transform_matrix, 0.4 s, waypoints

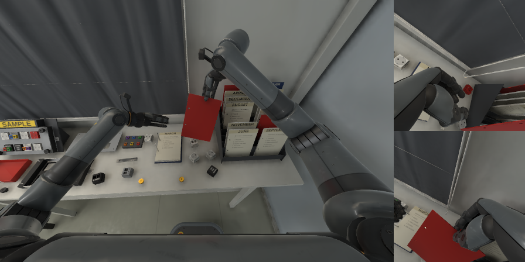R 601 -40 376, -32 24 -92, 95 6 -31, 0, tips 17 42 123, 24 55 125, 6 54 124, -13 53 121. L 573 153 265, 0 -97 -25, -71 -18 68, 19, tips 17 -29 124, 25 -65 125, 6 -64 125, -14 -65 121. Base. Head 0 50. Camera 127 0 721, 64 0 -77, 0 -100 0
right matrix: 0.022 0.948 -0.319 0.601 0.969 0.059 0.241 -0.040 0.247 -0.314 -0.917 0.376; gripper: 0.000; thumb: 0.017 0.042 0.123; index: 0.024 0.055 0.125; middle: 0.006 0.054 0.124; ring: -0.013 0.053 0.121
left matrix: 0.702 -0.712 0.002 0.573 -0.176 -0.176 -0.969 0.153 0.690 0.680 -0.248 0.265; gripper: 0.019; thumb: 0.017 -0.029 0.124; index: 0.025 -0.065 0.125; middle: 0.006 -0.064 0.125; ring: -0.014 -0.065 0.121
base: 0.000 0.000 0.000
head: -0.002 0.880

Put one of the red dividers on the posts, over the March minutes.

right matrix: 0.028 0.939 -0.343 0.598 0.962 0.068 0.263 -0.023 0.270 -0.338 -0.902 0.348; thumb: 0.022 0.071 0.109; index: 0.022 0.035 0.115; middle: 0.006 0.046 0.120; ring: -0.013 0.049 0.119
left matrix: 0.477 -0.879 -0.012 0.565 -0.228 -0.110 -0.967 0.108 0.849 0.464 -0.253 0.298; gripper: 0.018; index: 0.025 -0.064 0.125; ring: -0.014 -0.064 0.121
